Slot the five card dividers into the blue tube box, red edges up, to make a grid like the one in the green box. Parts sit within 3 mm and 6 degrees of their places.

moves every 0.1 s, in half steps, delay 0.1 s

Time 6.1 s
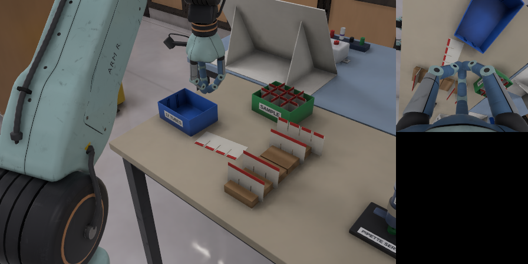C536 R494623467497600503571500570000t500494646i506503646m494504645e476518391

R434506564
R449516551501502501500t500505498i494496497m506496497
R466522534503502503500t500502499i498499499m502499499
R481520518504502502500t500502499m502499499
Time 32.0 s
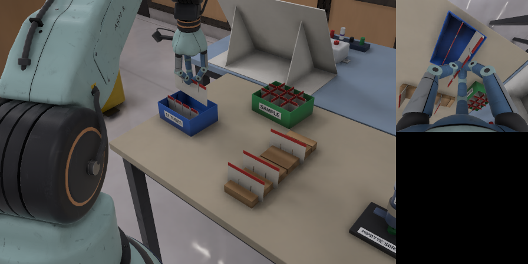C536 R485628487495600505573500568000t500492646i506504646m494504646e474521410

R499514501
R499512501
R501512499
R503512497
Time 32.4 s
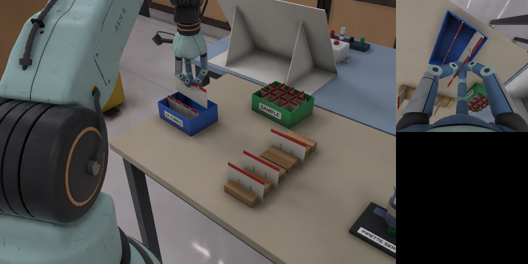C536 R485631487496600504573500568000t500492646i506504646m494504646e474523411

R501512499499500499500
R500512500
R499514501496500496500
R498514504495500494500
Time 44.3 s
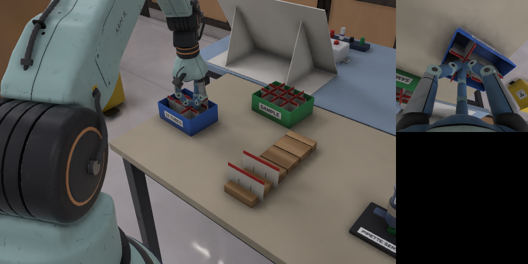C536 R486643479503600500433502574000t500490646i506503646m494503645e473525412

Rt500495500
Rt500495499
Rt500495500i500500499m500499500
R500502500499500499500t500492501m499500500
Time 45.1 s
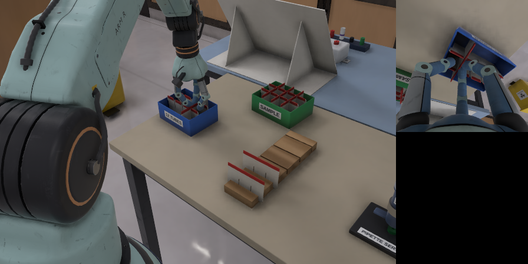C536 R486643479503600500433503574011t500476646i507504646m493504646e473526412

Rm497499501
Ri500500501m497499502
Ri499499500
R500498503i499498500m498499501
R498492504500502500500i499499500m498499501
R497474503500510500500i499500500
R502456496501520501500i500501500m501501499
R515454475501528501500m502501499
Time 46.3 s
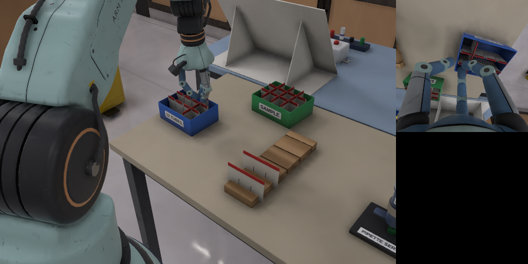C536 R491632471503600500456502590011t500476646i507504647m492504647e476513405

R545496434500538500500
R543498435500538500500
R545500434500538500500
R543500432500538503500
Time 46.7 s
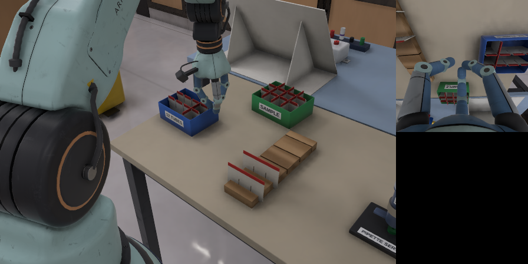C536 R501631456502600499485501599011t500476646i507504647m492504647e481506398

R545500434500538503500
R545500434500538500500
R543500435500538500500
R542500434500538500500
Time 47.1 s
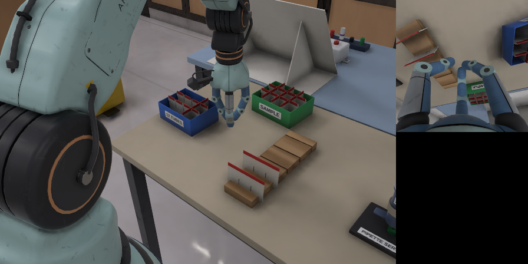C536 R511631442501600500514500599011t500476646i507504647m492504647e488501391

R542502434500536500500
R545506434500538500500
R542510436499538501500
R533520450499536501500
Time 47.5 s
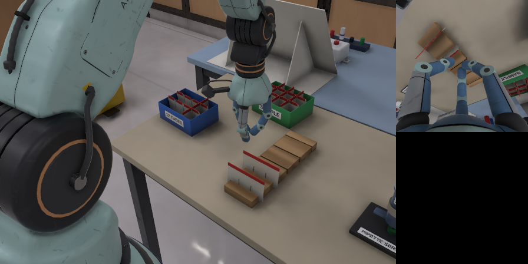C536 R521631427500600500542500591011t500476646i507504647m492504647e493497384

R524528464500536500500
R512526481500532500500
R504518496500524500500
R501510501
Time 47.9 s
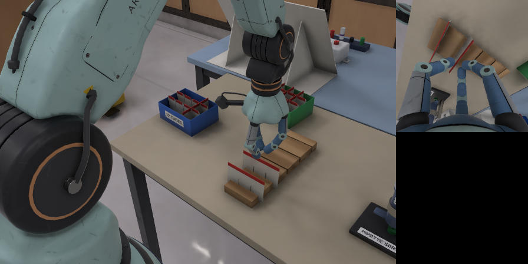C536 R526636418499600500565500576011t500476646i507504647m492504647e498499382

R500504500500504500500
hold
hold
hold
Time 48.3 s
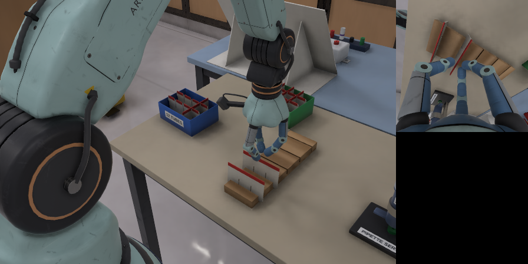C536 R526638418499600500569500572011t500476646i507504647m492504647e499500383

R499514499499500499500t500505500i496498500m504498500
R499526499
R499526499t500505500
R499518499t500505500i497499499
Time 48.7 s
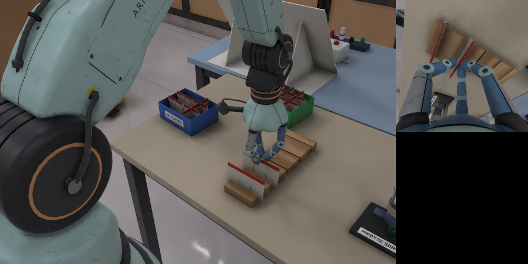C536 R526641418500600499569500572007t500480646i506503648m493503648e500502384

R499510499t500505500
R499504499t500505500
R499500499t500505500
Rt500505500
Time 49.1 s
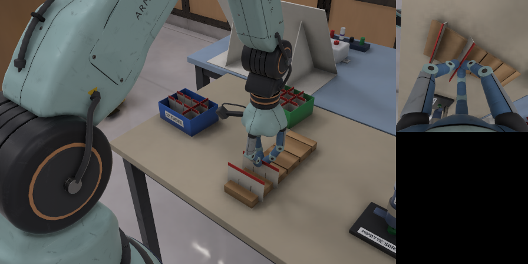C536 R526643418500600500569500572003t500486646i506503648m493503648e501504385

Rt500501500i496498498m505498498
Rt500504497i490495494m511495494
Rt500508495i485492490m516492490
R500496500t500511494i482490488m519490488
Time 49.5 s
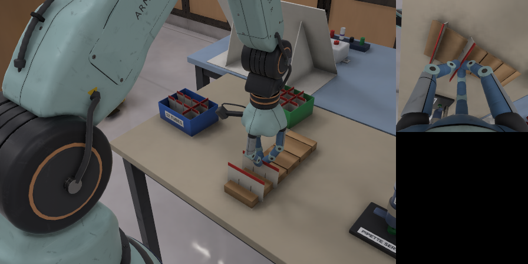C536 R526643418500600500569500572000t500488646i506502648m494502648e501504385

R500488500i482491488m518491488
R500474500
R499460501
R496446504
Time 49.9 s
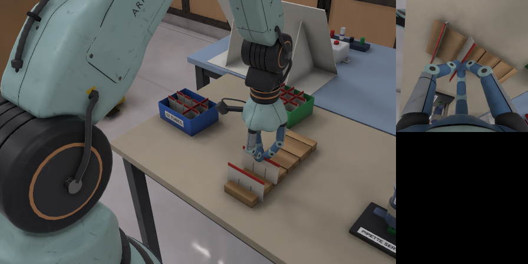C536 R526639418500600500569500572000t500488646i505501647m495501647e499501384

R491438511500498500500
R482442525500490500500
R475454537500482500500
R469466548500472500500
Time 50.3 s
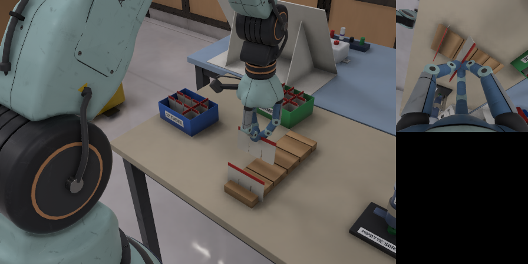C536 R523627422501600500565500576000t500488646i505501647m495501647e494494380

R464478555501466501500
R463488557501466501500
R461494558501466501500
R460498557501464501500
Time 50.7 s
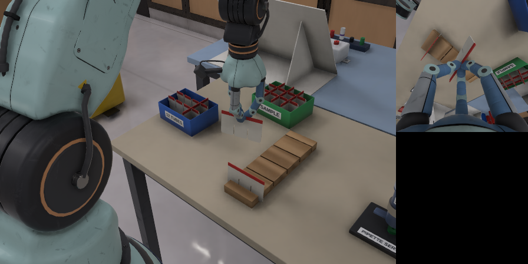C536 R515622434500600501545499589000t500488646i505501647m495501647e488493382

R461500558503464500500
R461500558503466500500
R461500558503466500500
R463500557503466500500
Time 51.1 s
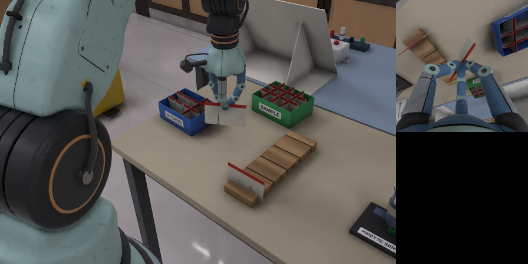C536 R506622447500600502519498598000t500488646i505501647m495501647e484496388

R463500557503466500500
R461500558501466501500
R461500558501464501500
R461500558503464500500
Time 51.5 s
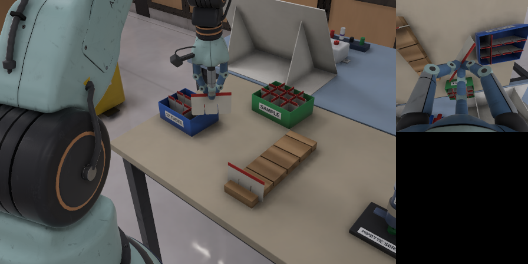C536 R498622459499600502493497600000t500488646i505501647m495501647e480501394

R460500557503466500500
R463500557503466500500
R461500558503464500500
R461502558503466500500
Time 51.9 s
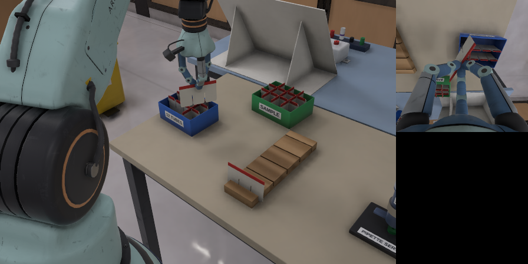C536 R489622472498600503466496594000t500488646i505501647m495501647e476506401

R464506555503466500500
R466512548503466500500
R473518539503466500500
R485520522501470501500
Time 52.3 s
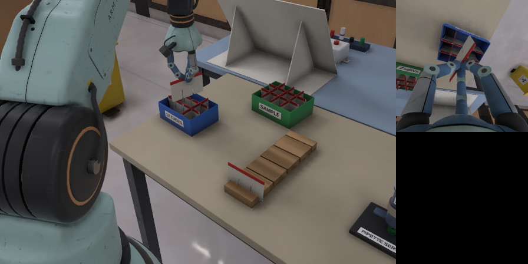C536 R481624484497600504443495582000t500488646i505501647m495501647e472514407

R497516508501478501500
R501510501503488500500
R500504500501496499500
hold
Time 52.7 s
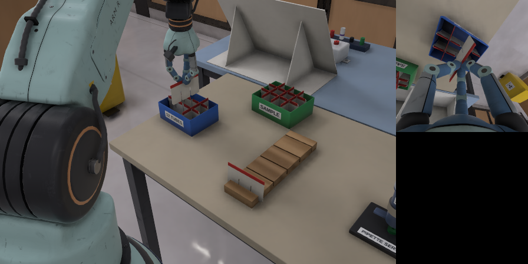C536 R480627486496600505432494573000t500488646i505501647m495501647e471518409

hold
hold
R503502500504500502500
R506504500506500500500
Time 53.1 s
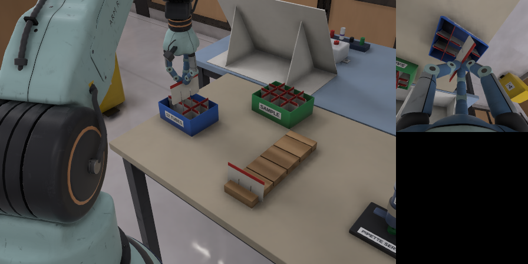C536 R480627486496600505431494573000t500488646i505501647m495501647e471518409

R506508500
R501510501501500501500
R499516501
R500524500
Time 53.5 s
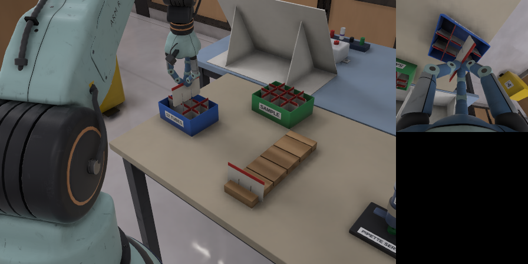C536 R481629486495600507431492572000t500488646i505501647m495501647e472518409

R500530500
R500530500
R500526500
R500520500
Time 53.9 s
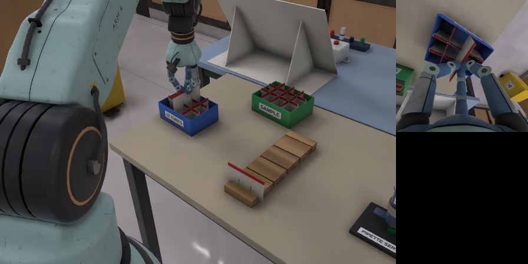C536 R481635486495600507431492572000t500488646i505501647m495501647e472522411

R500518500
R500518500
R500522500
R500522500
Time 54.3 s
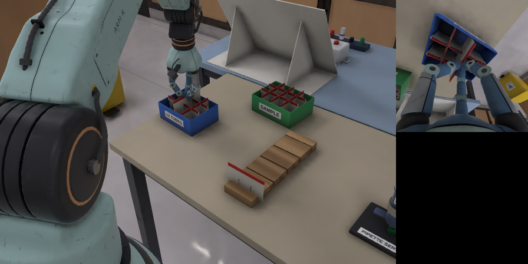C536 R481639486495600507431492572000t500488646i505501647m495501647e473524412

R500518500
R500512500
hold
hold
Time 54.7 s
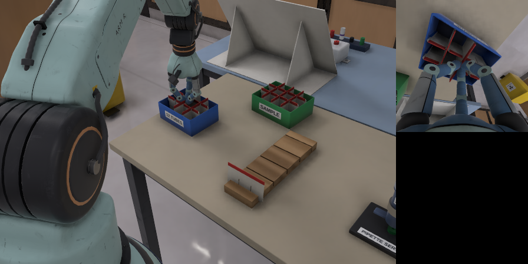C536 R481643486495600507431492572000t500488646i505501647m495501647e473527413

hold
Rt500496499i502503500m498503500
hold
Rt500496499m498503500
Rt500495499m500501499
Rt500493501m500501499
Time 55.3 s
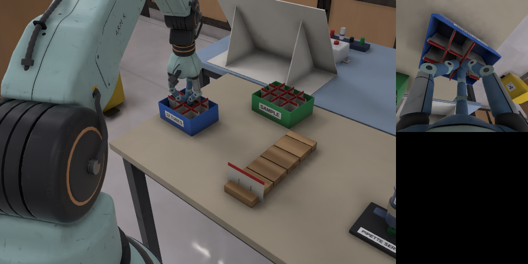C536 R481643486495600507431491572005t500485645i508503647m493503647e473527413

Rt500493501m500501499
Rt500495502
hold
hold
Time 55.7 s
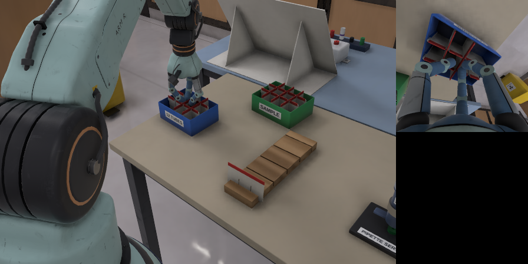C536 R481643486495600507431491572011t500476646i508504647m493504646e473527413

R499496501
R497490503500502500500
R497474503500510500500
R502458496499520499500
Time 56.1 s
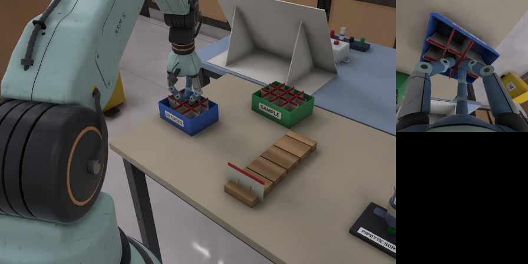C536 R480641486495600507433492573012t500476646i508504647m493504646e473527413

R512454472497528500500
R525460447499532501500
R532472432499534501500
R532484426496534501500
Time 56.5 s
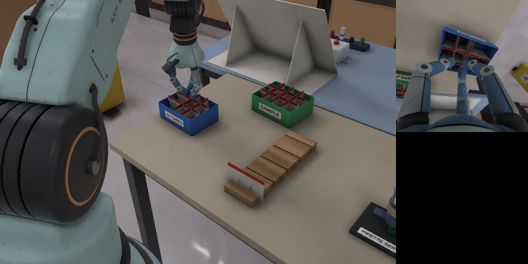C536 R484632478497600507450492586012t500476646i508504647m493504646e473516408

R535494426496536501500
R535498426497536500500
R535500423497534500500
R535500423497534500500
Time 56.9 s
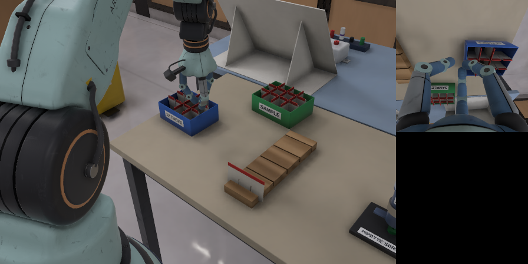C536 R492631462498600506475493597012t500476646i508504647m493504646e477506400

R535500423496536501500
R535500426496534501500
R535500426497534500500
R535500423497536500500
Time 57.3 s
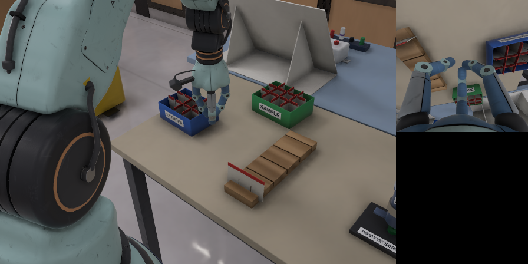C536 R499631445499600505502495600012t500476646i508504647m493504646e482499393

R535500423496536501500
R535500423496534501500
R537500425497534500500
R535502426497536500500
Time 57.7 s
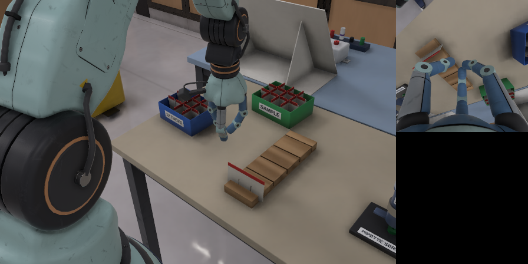C536 R507631428499600503528497596012t500476646i508504647m493504646e486494385

R534506425497536500500
R532510426497536500500
R526520443497534500500
R518530461496534501500
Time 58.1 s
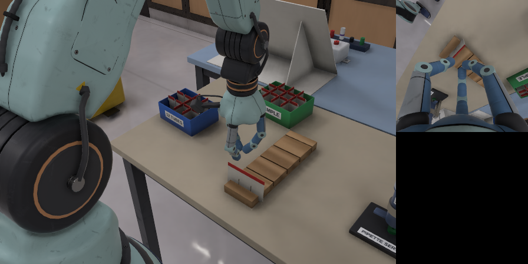C536 R515632412500600502553498585012t500476646i508504647m493504646e491492379

R509528481496530501500
R504520493497524500500
R500510500499512499500
hold
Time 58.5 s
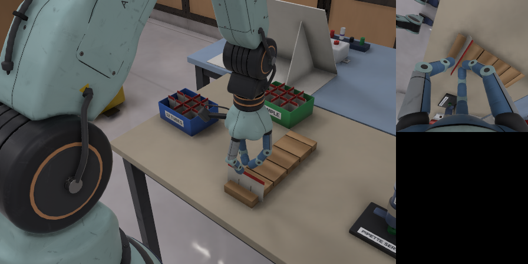C536 R516638408500600500569500572012t500476646i508504647m493504646e495495380

R500500500
hold
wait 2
R503514500t500505500i496498499m503498500
R503526500500498500500
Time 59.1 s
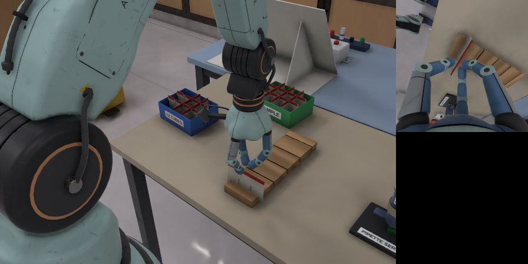C536 R516638408500600500569500572012t500476646i508504647m493504646e495495380

R501526499t500505500m504498500
R500518500t500505500
R499510499t500505500
R497504497t500505500
